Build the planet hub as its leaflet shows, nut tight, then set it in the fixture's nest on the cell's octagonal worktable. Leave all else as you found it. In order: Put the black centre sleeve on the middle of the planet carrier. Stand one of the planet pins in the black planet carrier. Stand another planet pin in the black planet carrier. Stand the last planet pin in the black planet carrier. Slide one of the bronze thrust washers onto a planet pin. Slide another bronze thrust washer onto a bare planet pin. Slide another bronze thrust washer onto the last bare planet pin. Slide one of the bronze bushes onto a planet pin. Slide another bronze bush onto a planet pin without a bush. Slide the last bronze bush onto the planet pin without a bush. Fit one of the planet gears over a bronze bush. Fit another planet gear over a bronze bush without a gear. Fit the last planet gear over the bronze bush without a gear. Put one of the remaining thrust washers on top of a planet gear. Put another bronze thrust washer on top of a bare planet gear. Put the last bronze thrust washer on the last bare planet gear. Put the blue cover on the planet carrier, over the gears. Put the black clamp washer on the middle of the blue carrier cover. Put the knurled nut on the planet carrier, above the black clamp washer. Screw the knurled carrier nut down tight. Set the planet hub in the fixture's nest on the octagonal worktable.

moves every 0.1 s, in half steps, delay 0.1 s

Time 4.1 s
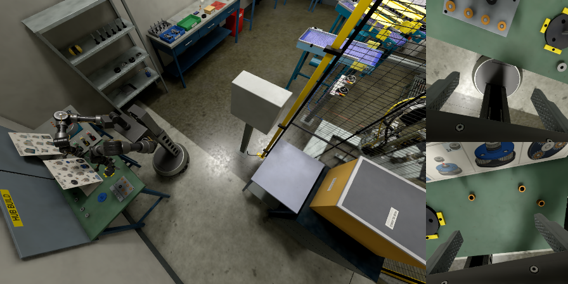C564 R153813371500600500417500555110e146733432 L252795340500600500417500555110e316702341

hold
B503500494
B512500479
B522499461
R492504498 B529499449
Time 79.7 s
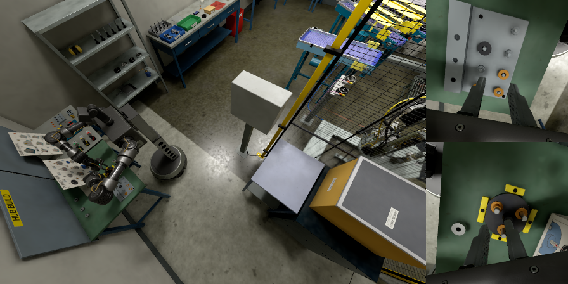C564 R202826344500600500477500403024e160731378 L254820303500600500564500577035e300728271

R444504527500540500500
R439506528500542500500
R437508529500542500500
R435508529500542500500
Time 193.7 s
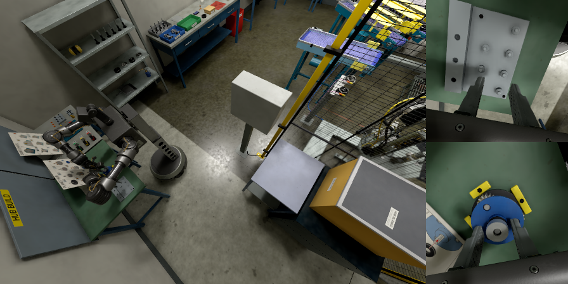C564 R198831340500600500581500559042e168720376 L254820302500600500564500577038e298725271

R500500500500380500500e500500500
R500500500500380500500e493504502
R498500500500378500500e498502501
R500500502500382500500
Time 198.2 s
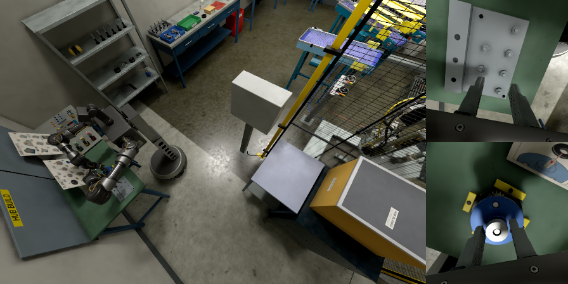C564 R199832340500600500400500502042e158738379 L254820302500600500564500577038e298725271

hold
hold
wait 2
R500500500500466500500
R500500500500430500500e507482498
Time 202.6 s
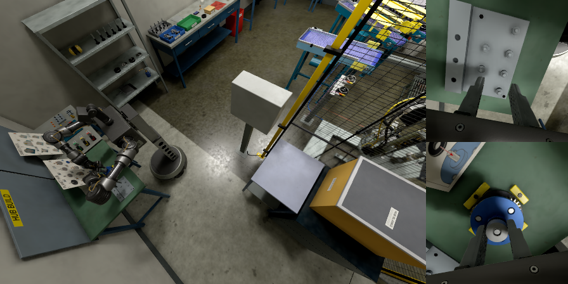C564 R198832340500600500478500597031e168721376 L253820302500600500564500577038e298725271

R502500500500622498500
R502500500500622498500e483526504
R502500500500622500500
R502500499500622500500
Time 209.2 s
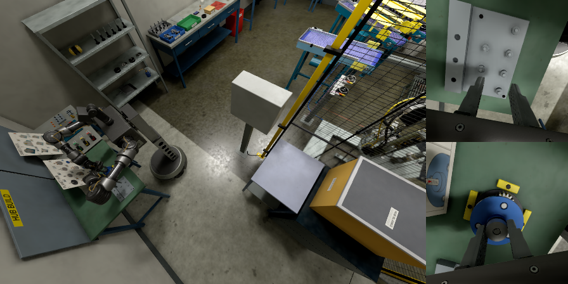C564 R199832340500600500512500599031e168721376 L254820302500600500564500577038e298725271

R500500500500600500500
R500500500500612500500
R500500500500618500500
R500500500500620500500
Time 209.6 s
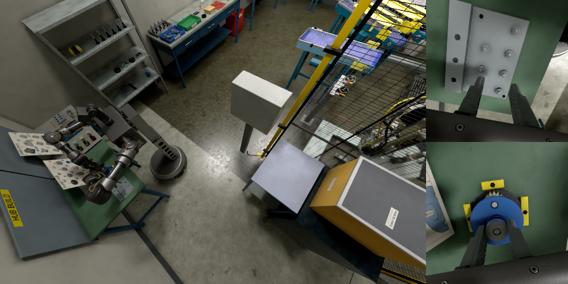C564 R199832340500600500564500577031e165725377 L254820302500600500564500577038e298725271

R500500500500620500500
R500500502500622500500e486520505
R500500502498620500500
R500500502500620500500
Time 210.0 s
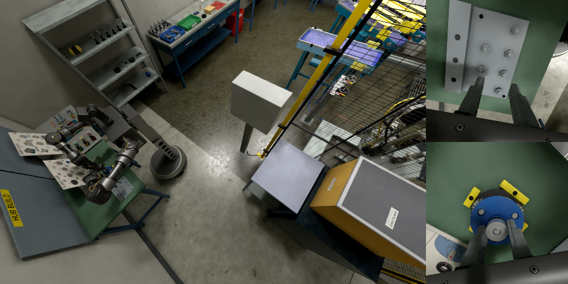C564 R199832340500600500600500507031e162730377 L253820302500600500564500577038e298725271

R500500500500622500500
R500500500500622500500
R502500500500622500500e491522502
R502500500500620500500
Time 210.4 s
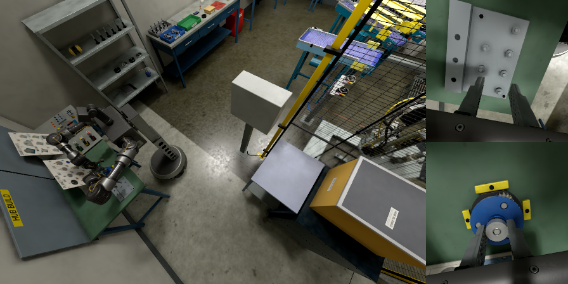C564 R199832340500600500574500433031e160735378 L254820302500600500564500577038e298725271

R502500500500620500500e493514502
R502500500500622500500e500500500
R502500500500620500500
R502500500500616500500e500498500
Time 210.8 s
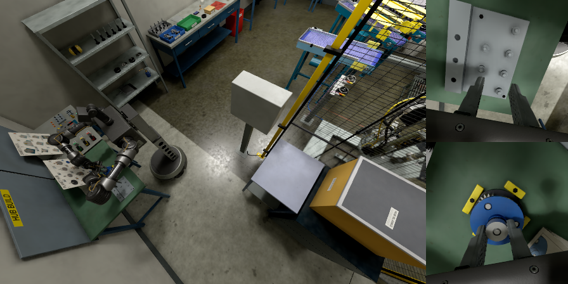C564 R199832340500600500502500400031e159738378 L253820302500600500564500577038e298725271

R500500500500592500500e500494500
R500500500500470500500e500500500
hold
hold
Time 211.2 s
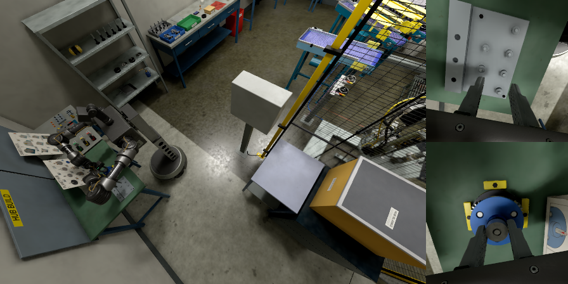C564 R199832340500600500458500409031e159737378 L254820302500600500564500577038e298725271

hold
hold
R498500500500512500500
R498500500500528500500
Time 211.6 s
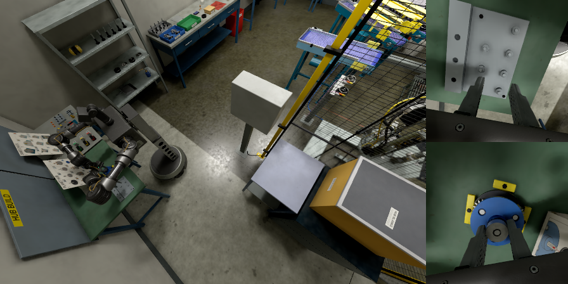C564 R199832340500600500476500403031e159738378 L254820302500600500564500577038e298725271

R500500500500540500500e502492499
R500500500500546500500e507484498
R500500500500548500500
R500500500500550500500
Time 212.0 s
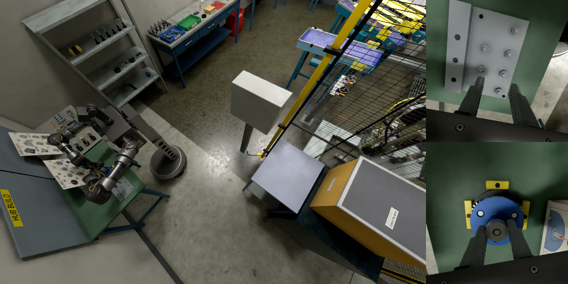C564 R199832340500600500453500412031e159737378 L254820303500600500564500577038e298725271

R500500500500550500500
R498500501500548500500
R500500502500542500500
R500500500500534500500
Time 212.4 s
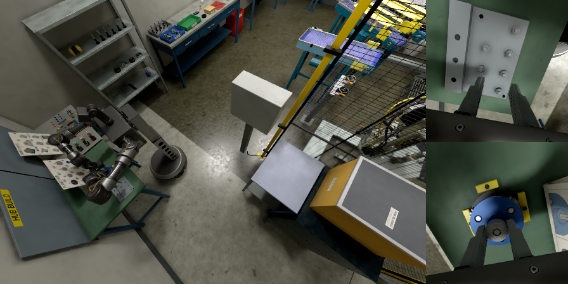C564 R199832340500600500428500430031e159738378 L254820302500600500564500577038e298725271

R500500500500522500500
hold
hold
hold
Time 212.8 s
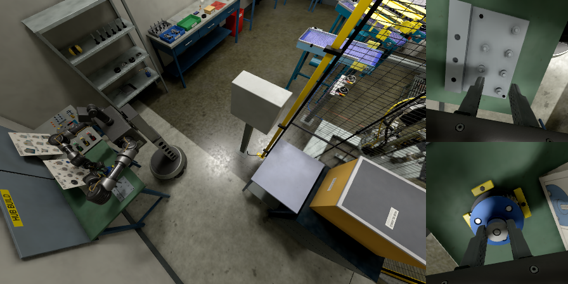C564 R199832340500600500420500439031e158740379 L254820302500600500564500577038e298725271

R500500500500502500511 L500500500500526500500
R500498500500502500540 L500500500500554500500
R500486500500502500540e509470498 L500500500500580500500
R500474500500500500540e510452501 L500500500500592500500
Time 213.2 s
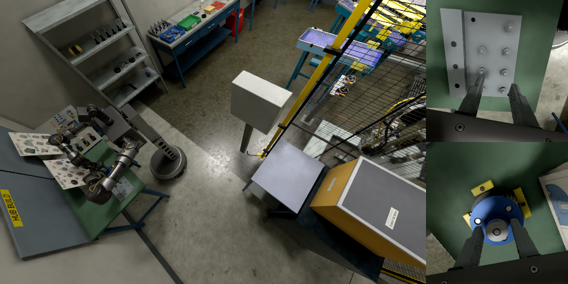C564 R199832340500600500420500440049e158740379 L254821302500600500580500560038e299725271

R500462500500500500540e510450502 L500498500500598500500
R502462500500500500540 L500500502500598500500
R500468502 L500498502500598500500
R500480502 L500500500500596500500e500496502
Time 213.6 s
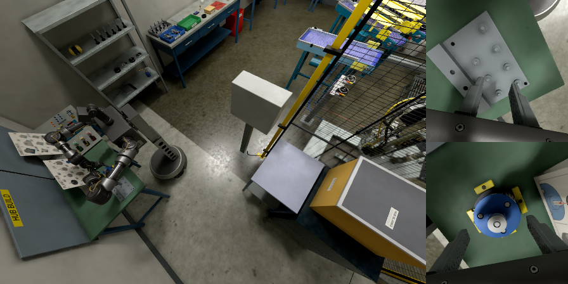C564 R199825340500600500420500440095e159731379 L254820303500600500600500500038e298725271

L500500498500586500500
L500500500500568500500
L500500502500542500500
hold
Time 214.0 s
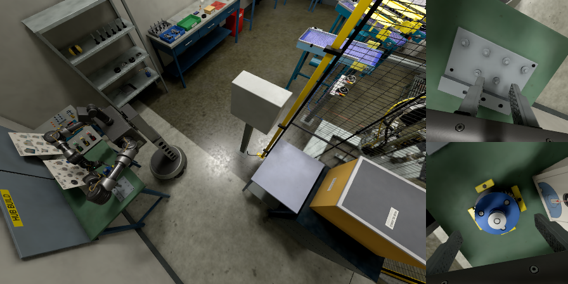C564 R199823340500600500420500440110e159730380 L254820302500600500586500449038e298725271

L500500500
hold
hold
R500498500 B497500500
B487500500
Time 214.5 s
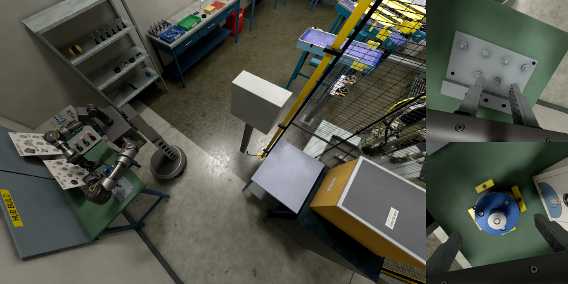C564 R199823340500600500420500440110e159730380 L254821302500600500584500446038e298725271

B473500501
B459500503
B449499504
B442499504
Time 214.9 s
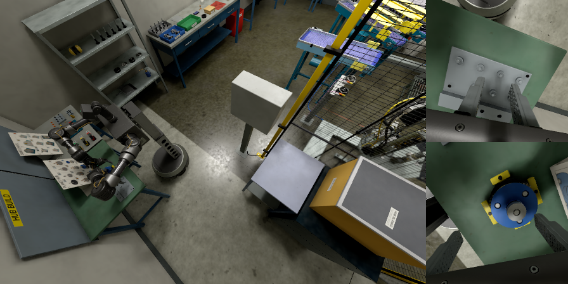C564 R207824349500600501420501441110e166729388 L261821311501600500584499446038e304725279

B438499502
B439500500
B443500500
B451500501
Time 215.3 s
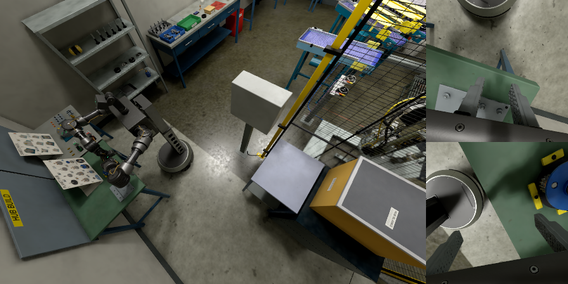C564 R226823368500600500420500440110e184729405 L281820330500600500584500446038e323725297

B463500501
B476500500
hold
hold
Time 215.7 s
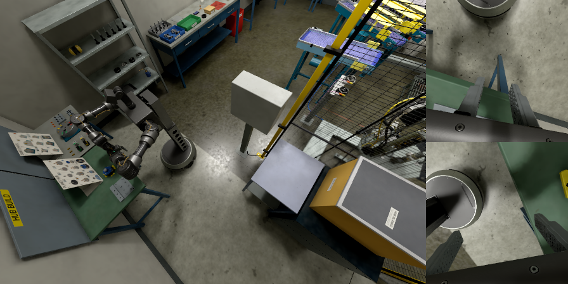C564 R236823378500600500420500440110e196729417 L291820341500600500584500446038e335725309

hold
hold
hold
hold
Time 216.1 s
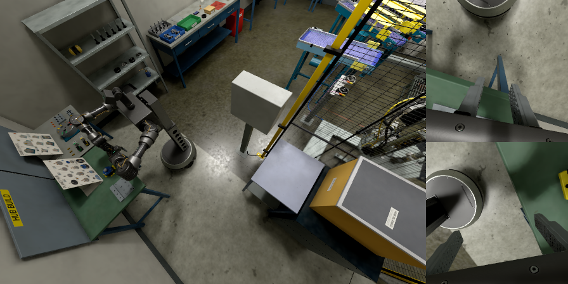C564 R235823377500600500420500440110e196729417 L290821340501600500584500446038e335725309

hold
hold
R481488510502492509500 L477506500494506509540
R463474524504482517500e511452507 L453510505487512519540
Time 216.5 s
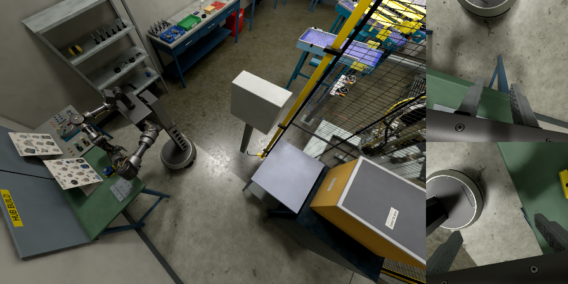C564 R235823378500600500420500440110e196729417 L290821340500600500584500446038e335725309

R447462536504474524500e517428513 L436512508481518526540
R438458542506472526500e516428517 L430512509478520528540
R436458541507470529500e514436518 L426514508476520529540
R434456539507470529500e522432518 L424514507477520531540
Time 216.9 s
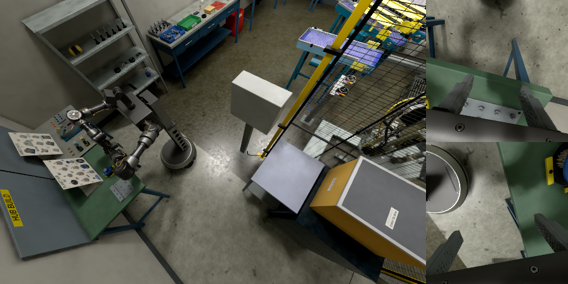C564 R225816384484599502432490427110e198718420 L278823341483598488577506436077e327727310

R434456539507470531500e530426518 L424514507477520531500
R434454541507470531500e528432522 L426512508477520531500
R436454541507470531500 L428512508476520531500
R434454539507470529500 L426512508476520531500
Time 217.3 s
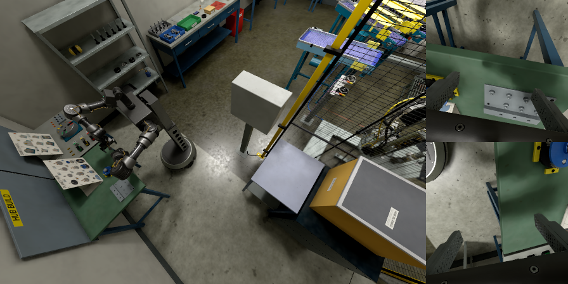C564 R212808392464593500451482415110e202705423 L263826342462590478566510426110e317733311

R434454539507470529500e516454525 L423512509477520531500
R435454537507470531500e529444524 L423512509477520531500
R437454537507470531500e531446523 L427510510477520531500
R441452536507470529500 L431510511477520531500
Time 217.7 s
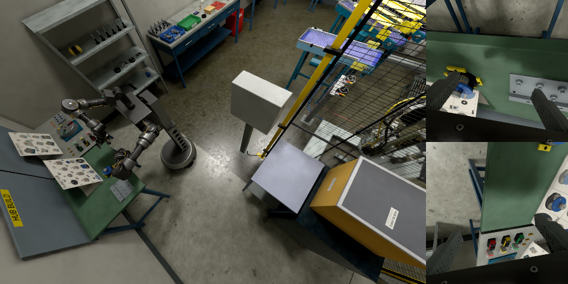C564 R199799399447585495474478406110e205696429 L248828344442576472553509416110e311744312

R448460532506476524500 L440508509481518526500e549590488
R457468524505480520500 L449508507484514523500e555578487
R462474521504482517500 L452504508484514521500
R471476517502486515500 L455504507487514519500
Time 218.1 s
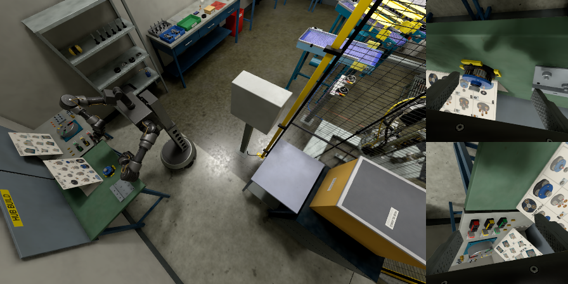C564 R189792405436576488493479402110e207689433 L237830346427562470542507410110e317759310

R480482513501490511500 L458500504487512519500e554602508
R485486509502492509500 L458498504486512521500e537600518
R488492507 L460500502484512521500e521592524
L460500502487512519500e507566522
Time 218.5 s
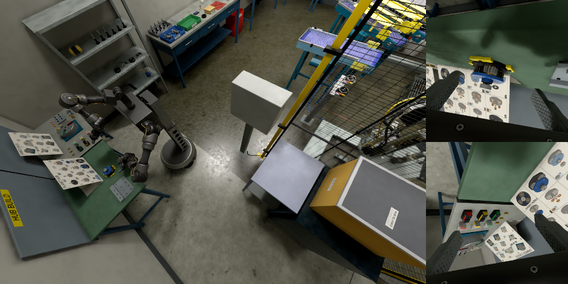C564 R185788407432571484502480402110e207688436 L229831348418551472534503406110e325777311

L471500501490508514500e501548519
hold
hold
hold
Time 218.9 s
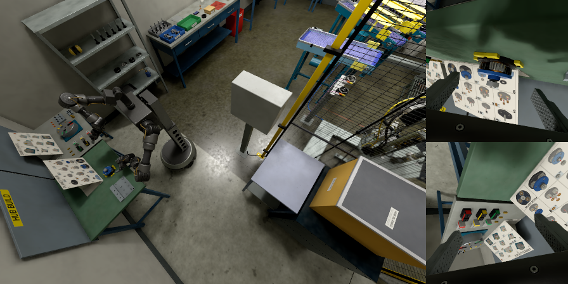C564 R185788408431571484502480402110e207688436 L224831348414543473530500405110e326787315

hold
L479502493500500502494
L458506487
L431510478
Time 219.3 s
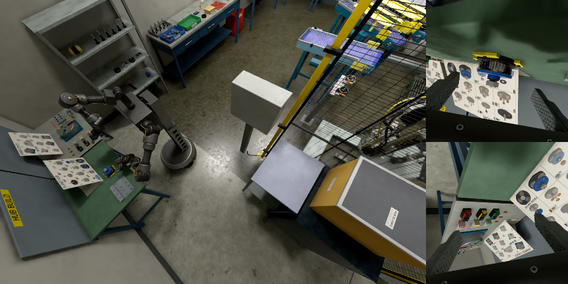C564 R185788408431571484502480402110e207688436 L222831347413542473530500405110e326787315

R500500500 L416516474
L412516473
L422518476
L437516480
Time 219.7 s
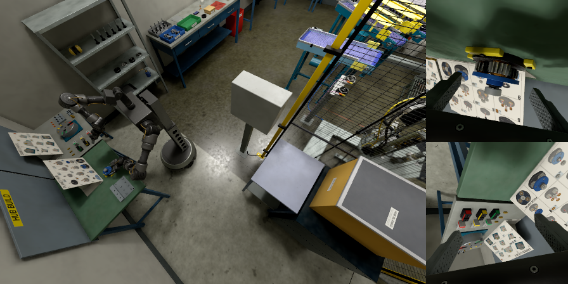C564 R185788408431571484502480402110e207688436 L206834342413542473530500405104e317786317

L448516485498502500500
L463514491
L475512492
L486506497
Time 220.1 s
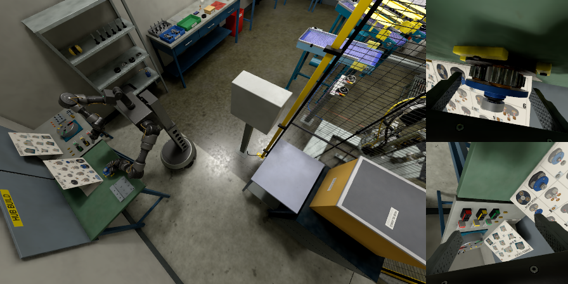C564 R185788408431571484502480402110e207687436 L197837339413542473529499404104e310787321

hold
hold
L502500500500500500462
hold
hold
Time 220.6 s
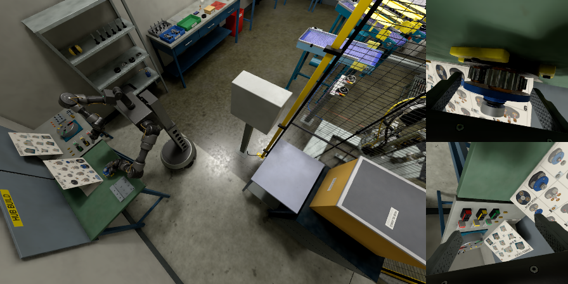C564 R185788408431571484502480402110e207687436 L196838339413542473529499404104e308787322

hold
hold
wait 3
L500500498502496500500
L500500498502494500500
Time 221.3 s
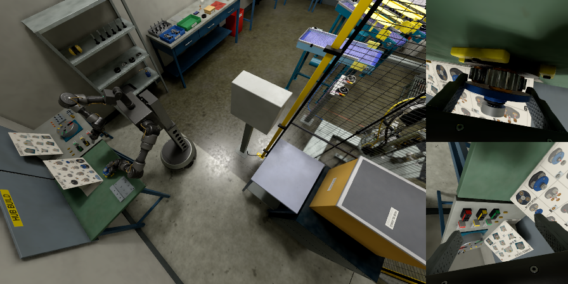C564 R185788408431571484502480402110e207688436 L196838339413542473529499404087e308787322

L500498498502492500500
L500494498
L502490499
L502486500
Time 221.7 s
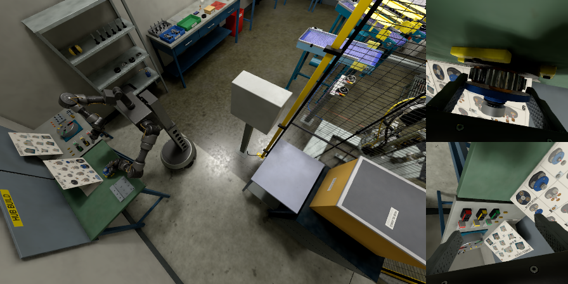C564 R185788408432571484502480402110e207688436 L196838339414542471532500405087e308788322

L502478500
L500470500500498500500
L500460500
L502458500
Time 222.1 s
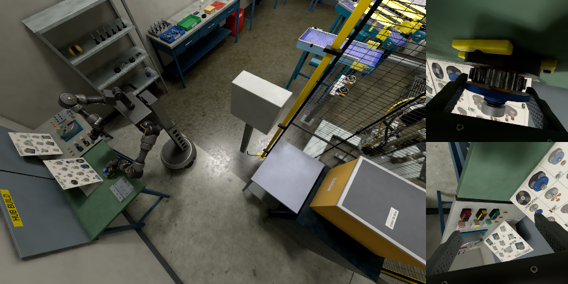C564 R185788407432571484502480402110e207687436 L196836339415543470533500406087e308787322

L501460502
L503462503e500480492
Le500484494
L503484503
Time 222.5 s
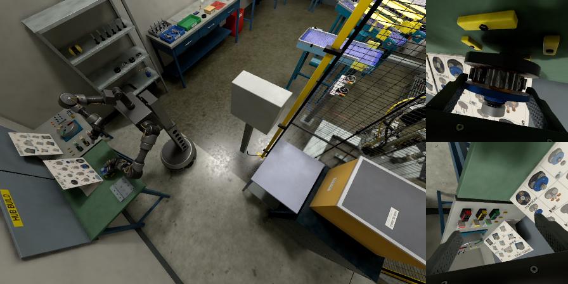C564 R185788407432571484502480402110e207687436 L196830339415543470533500406087e308784320

hold
hold
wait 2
L501490502499500504500
L503490505
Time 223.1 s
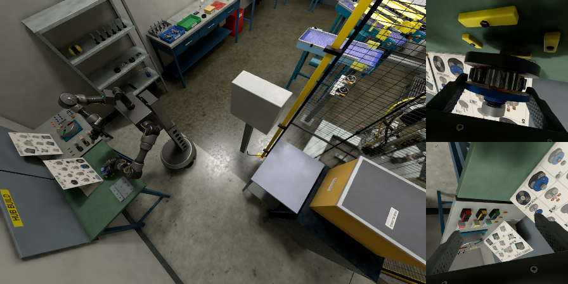C564 R185788407432571484502480402110e207687436 L196829339415543470533500406087e308783320

L505490505
hold
hold
hold
